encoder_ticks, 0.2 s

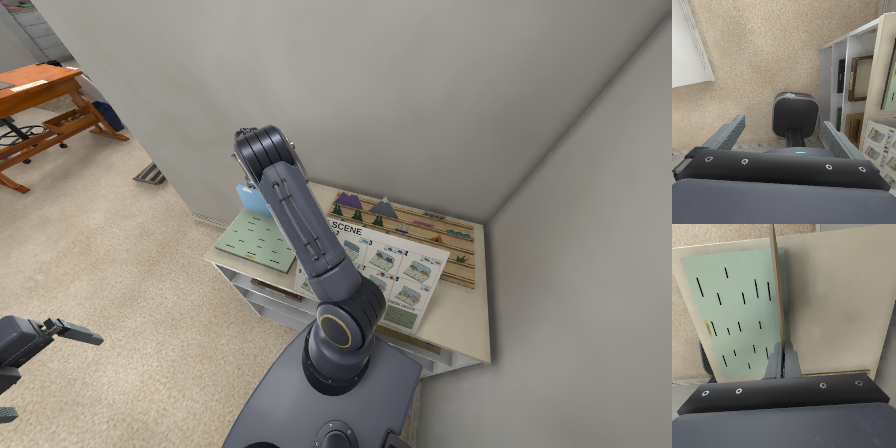R joints 4 48 -36 62 9 66 137, 559 -447 991, 0 0 -100, 21 -98 1, 2. L joints -30 16 -12 96 -16 76 23, 420 150 1153, 0 0 -100, 0 -100 0, 110. Torso joints 582. Base. Head -58 52. Camera 14 -65 1589, 33 -52 -79, -85 -53 0
2099,2593,1636,2748,2151,2803,3604,2,1709,2228,1914,3138,1861,2910,2313,110,582,0,0,2048,1390,2636

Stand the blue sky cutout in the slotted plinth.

2101,2599,1638,2750,2153,2797,3603,0,1710,2228,1914,3138,1861,2909,2313,110,582,0,0,2048,1390,2636
